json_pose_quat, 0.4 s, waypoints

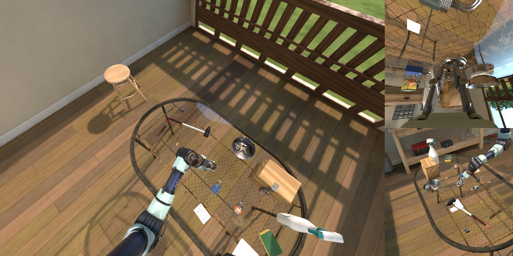R 366 80 48, 41 -38 -83, 68 73 0, 21. Base. Camera 231 50 842, 21 34 -92, 85 -53 0
{"arm": {"position": [0.366, 0.080, 0.048], "rotation": [0.273, 0.353, 0.889, -0.105], "gripper": 0.021}, "base": [0.000, 0.000, 0.000]}

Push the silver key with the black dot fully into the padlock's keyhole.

{"arm": {"position": [0.365, 0.080, 0.043], "rotation": [0.271, 0.353, 0.889, -0.105], "gripper": 0.015}}
